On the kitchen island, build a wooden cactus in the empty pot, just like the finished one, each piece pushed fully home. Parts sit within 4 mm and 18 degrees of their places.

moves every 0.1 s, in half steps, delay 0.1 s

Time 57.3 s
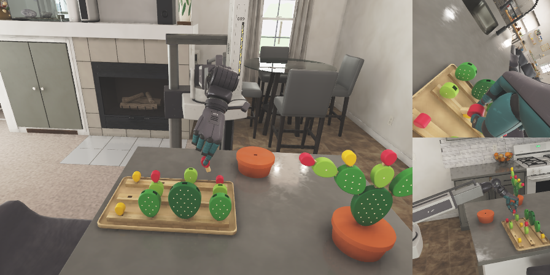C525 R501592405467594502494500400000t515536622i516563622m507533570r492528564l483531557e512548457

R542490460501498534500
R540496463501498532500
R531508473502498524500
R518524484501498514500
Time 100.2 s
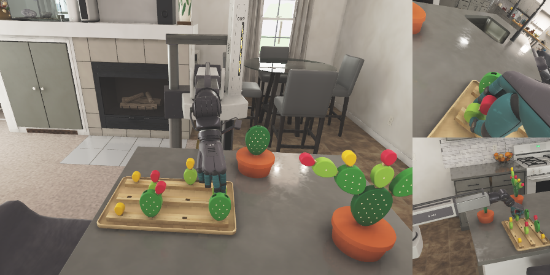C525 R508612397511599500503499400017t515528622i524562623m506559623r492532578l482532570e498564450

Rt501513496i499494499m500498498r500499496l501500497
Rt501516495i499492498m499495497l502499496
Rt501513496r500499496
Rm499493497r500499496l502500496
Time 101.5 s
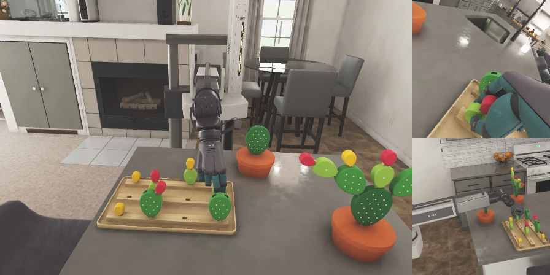C525 R508611397511599500503499400014t515532621i524560622m506560623r492528565l483530557e498564450

R498464498502500498500
R491448489501500494500
R484440480501502488500
R473440467500504480500
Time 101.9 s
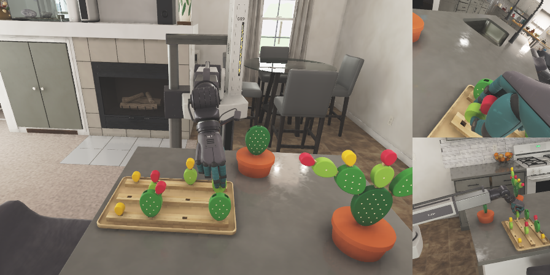C525 R506599395517599500502500400014t515532621i524560622m506560623r492528565l483531557e495555448

R462446456501506472500
R458448450499506468500
R459452448499506468500
R462456452501506470500
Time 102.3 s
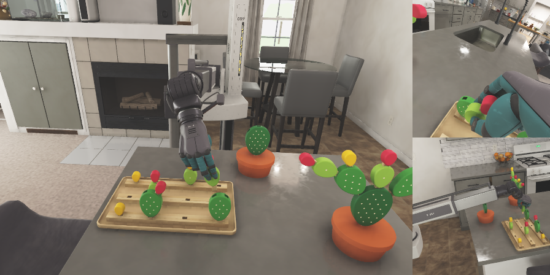C525 R499588384539592499498500400014t515532621i524560622m506560623r492528565l483531557e480548438

R468464459501504472500
R484490472500504482500
R501514488499502492500
R508516497t503513496r500500498
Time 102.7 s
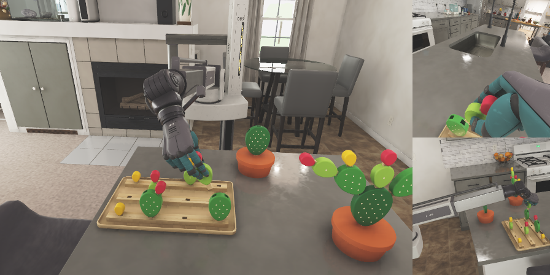C525 R496586379549587498496501400014t515532621i524560622m506560623r492528565l483531557e473548432

hold
hold
hold
hold
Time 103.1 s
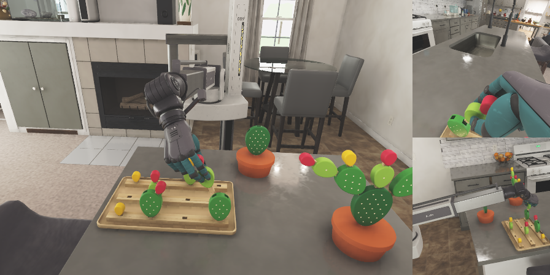C525 R497587379550587498496500400014t516532622i524560622m506560623r492528564l483531557e473549433

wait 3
R500504498500498498500
R502506498500496496500
R500508498502496496500
R500506498502496496500
R502506498
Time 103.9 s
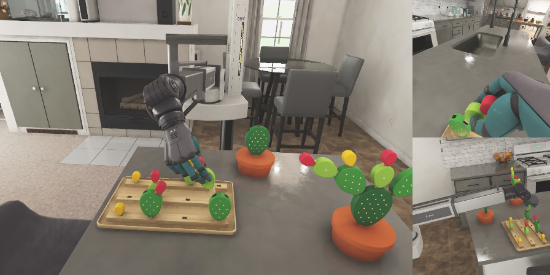C525 R497589379552585501499501400014t516532622i524560622m506560623r492528564l483531557e472550431

R502508498
R502508498
R502506498t501512496i499492498
R502504500
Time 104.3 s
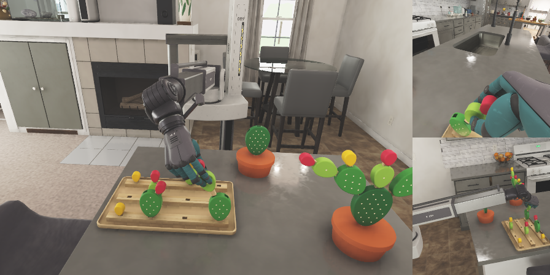C525 R498590378552585501499502400014t516532621i524560622m506560623r492528564l483531557e472552431

R504504500
R506502499500500504500
R510502499499500508500
R512500499501500510500
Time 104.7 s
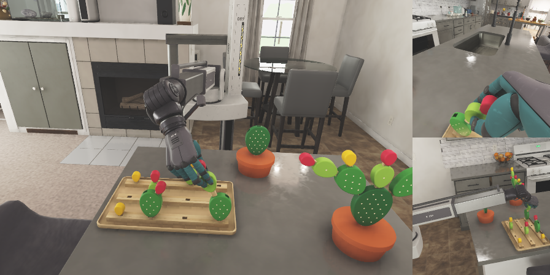C525 R499590378551586500499501400013t516532621i524560622m506560623r492528564l483531557e474551431

R510500499501500508500
R506502497
hold
hold
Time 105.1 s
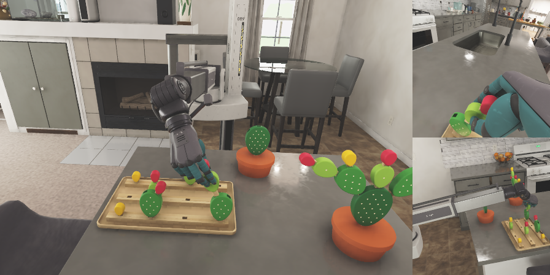C525 R500590378547588501499501400013t516531621i524560622m506560622r492528564l483531557e476550431

hold
R502504500t502521492i497488496m499490495r500501499l501500502
R502504502498500500500t504531485i496482494m499484492
R504508500t505532484i497482494l501500501
R504510500498500500500t505532484
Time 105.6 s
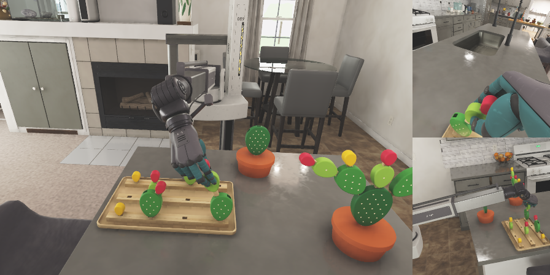C525 R501590379547588500499500400012t515532621i522560622m507559622r492529565l483531557e477551431

R504512498
R506514499500500502500i496482493
R508516499
R508518499500500502500
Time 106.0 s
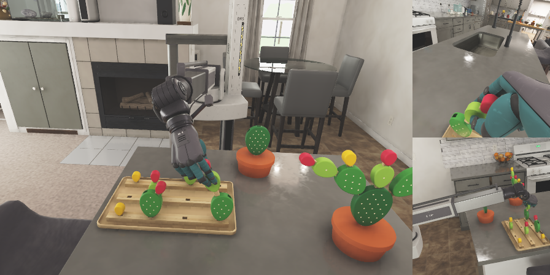C525 R501590379546589499499499400012t516533621i522560622m508559622r492529565l483531557e477551432

R508520497
R508520497502500502500
R508520497t502531485i499481493
R510520499502500502500
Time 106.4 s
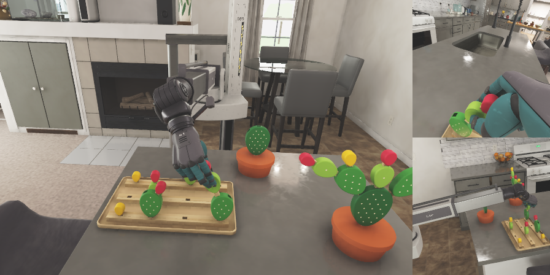C525 R501592378545589498499499400012t517533621i521560622m508559622r492529565l483531557e478552432

R510520499
R508520499502500502500
R508520499
R508518499
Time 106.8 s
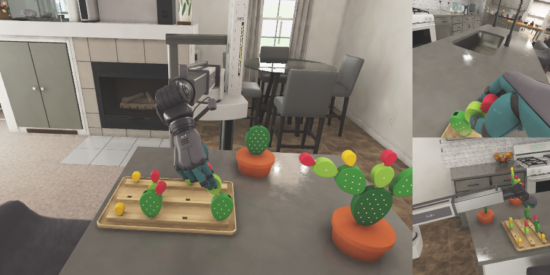C525 R502593378544590498498499400012t517533621i522560622m508559622r492529565l483531557e479553432

R508516499500500502500
hold
hold
R504514498
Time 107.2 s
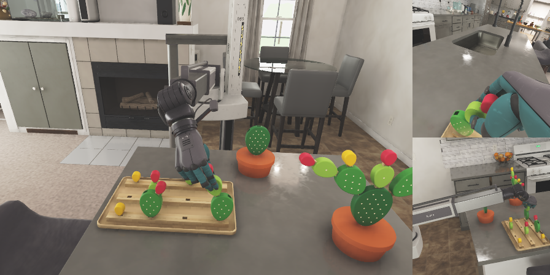C525 R502593379543590498498498400012t517533621i522560622m508559622r492529565l483531557e480553432

R502510498502500498500t501531485m497484492
R502506498
R502506498
hold
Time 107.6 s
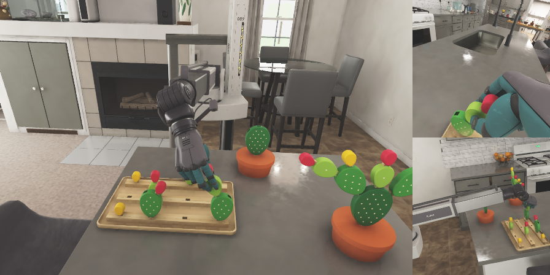C525 R502593378544590499498499400012t516533621i521560622m502559622r492529565l483531557e480553432

Rt501530485m503485492
hold
Rt500524490i499485495m502488494l501500500
Rt500508498i500495499m500496499r500500499l501500500
R502508498t500499500i500501500m498500500r500500501l500500501
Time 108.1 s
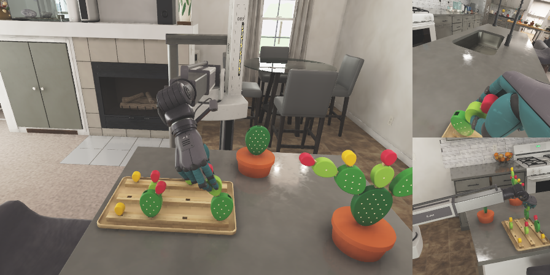C525 R502593378544590499498499400013t516532622i522561622m503560622r493529565l483531557e479553432

Rm499500500r499500500l500500501
R500502500i500501500m499501500r500500499
R496494500t500500499r500500499
R492490499t500498500i500503500m499503500
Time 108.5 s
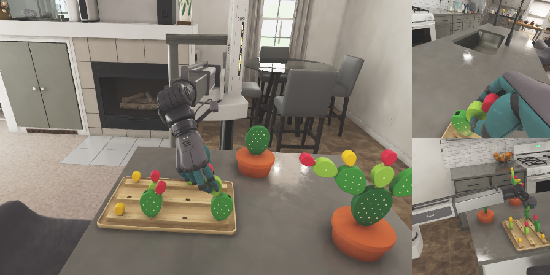C525 R502594378544590499498499400017t515530621i522562623m502561623r492529565l483531557e479553432

R488480501t500493500i500508500m500507500r500500503l500500502
R484466501t500493500i501509500m502509500r500499505l500499505
R474446500t500495500r499501509l500501508
R464432501i501502500m503504500l500501505
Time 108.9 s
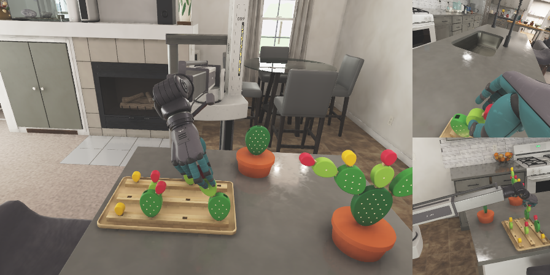C525 R499586378544590499498499400032t515523621i522571623m503570623r492529571l483530562e476547432

R447436503499500506500i501500500m503502500r499502505l500501503
R433454504501500516500r500502504l500501506
R427484503502500524500r500501503l500501506
R421514505501502530500
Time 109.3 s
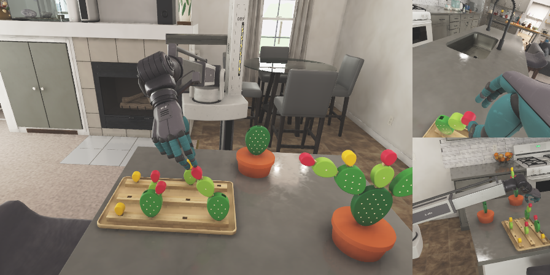C525 R483577379532595499498500400034t515523621i523571623m506572623r492531578l482532569e468536432

R419526505501502534500l500501502
R421526505501502536500
R425526503501502534500
R435528504501502530500
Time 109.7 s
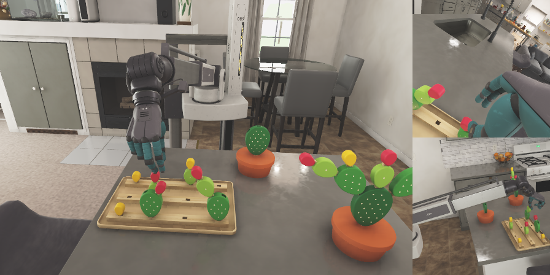C525 R467582380510600499497499400034t515523621i523571623m506572623r492531578l482532570e463538433

R460534502502502520500
R482536500501500510500
R496524500
R500508500
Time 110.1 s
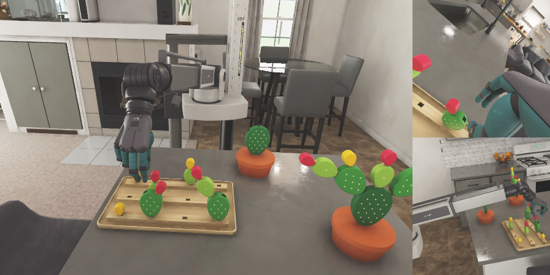C525 R461589381500600499497499400034t515523621i523571623m506572623r492531578l482532570e462543433

hold
hold
R508514499500502504500
R514530497501502510500i500501500m500499500
R514542497501500512500t500504500i500498500m500496500
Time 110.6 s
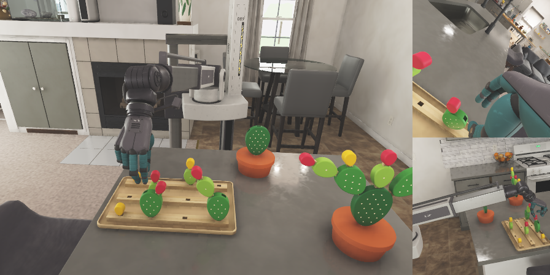C525 R462592381497600500496500400034t515523621i523571623m506571623r492531578l482532570e466546433

R512546497501500510500m500496500
R506552499m500496500
R500552500500500502500t500503500i500498500m500496500
R496544500i500498500m500496500
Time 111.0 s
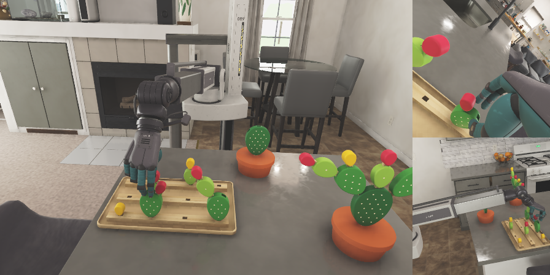C525 R463603380492600500496500400026t515527621i523569623m506566623r492531578l482532570e469555433

R496534500t499503500i500498500m500496500
R498518500i500498500m500495500
Rt500503500i500498500m500495500
Rt500503500i500497500m500495500
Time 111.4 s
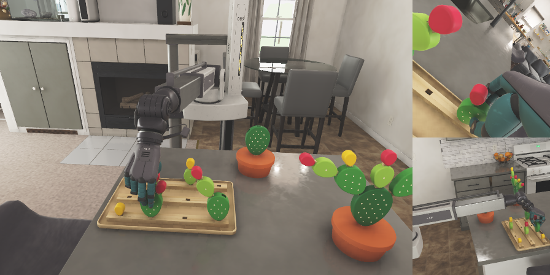C525 R463608380492600500496500400020t515529621i523567623m506561623r492531578l482532570e468559433

Rt500498501m500501500
Ri500497500
Ri500497500m500501499
hold
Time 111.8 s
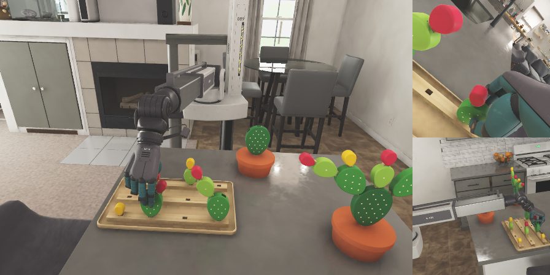C525 R463607381492600500496500400019t515528622i523563623m506561623r492531578l482532570e468559433

Ri500497500
Ri500497500
Rm500501501
Ri500496499
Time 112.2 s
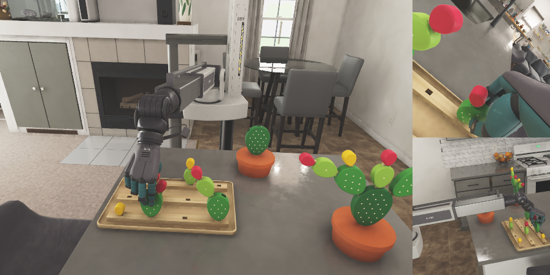C525 R463607381492600500496500400018t515528622i523560622m506562623r492531578l482532570e468559433

Ri500496499
Rt500503499i500501500m500499499
Rt501510497i499500500m500496498r500500499l500500499
Rt502515496i499496499m500494498r500499496l501499497
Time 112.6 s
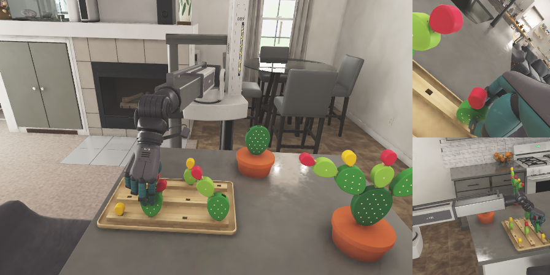C525 R463607380492600500496500400017t515528622i524559622m506561623r492531578l482532570e468559433

Rt502516495i499491497m500493497l502499496
Rt501513496r500499496l502499496
Rm499493497r500499496l502499496
Ri498491498r500499496l501499496
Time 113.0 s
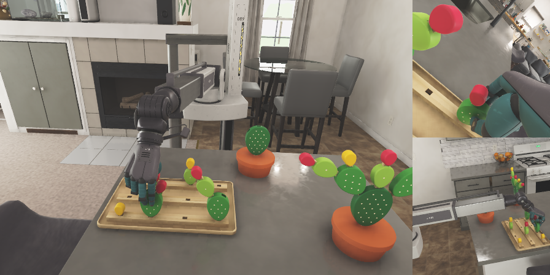C525 R463608380492600500496500400013t515531622i524559622m507560622r492530574l483531565e468559433

Rr500499496l501499496
Rr500499496l501500497
Rr500499496l500500497
Rt502514495r500499496
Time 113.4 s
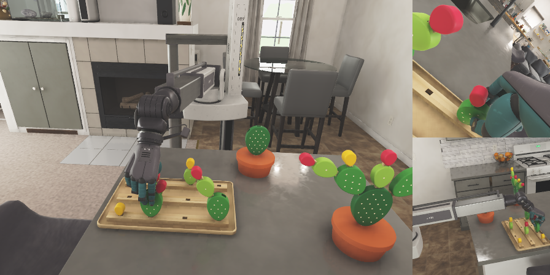C525 R463607380492600500496500400013t515531622i523559622m506559622r492529570l484530560e468559433

R500496500i499493498r500499496l500501498
R502478500
R506458503m500495498r500500497l500501499
R525448514500500504500
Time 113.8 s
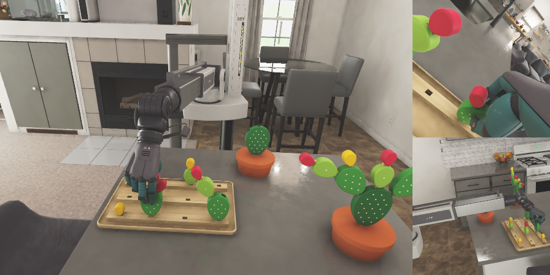C525 R464603381492600500496500400013t515530622i523558622m506559622r492528566l483531557e469555434

R550446529501500508500
R570458543501500512500r500501498
R586470552501500516500
R591474557501500516500
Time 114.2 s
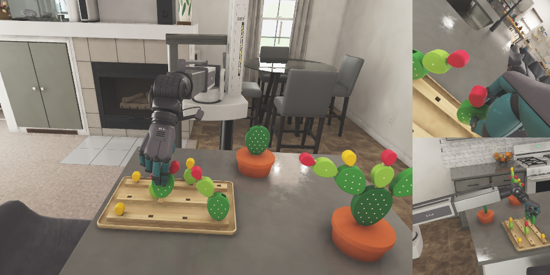C525 R475594388485599500496499400013t515531622i523558622m506559622r492529565l483531557e485548442

R591474557501500516500
R591476557503500516500
R589476554503500516500
R589476554501500514500
